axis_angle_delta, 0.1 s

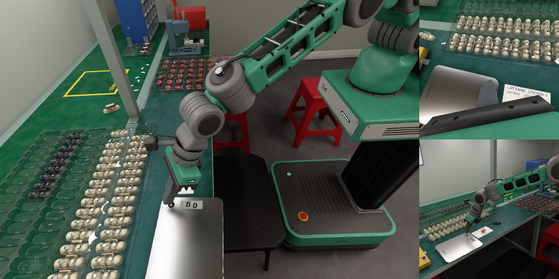R 706 325 48, 40 17 -90, 40 -92 1, 0. Camera 574 621 546, 3 -72 -70, -100 1 -5

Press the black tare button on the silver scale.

position: 0.1 0.0 -0.2; rotation: 0.96 -0.28 -0.01 0.5
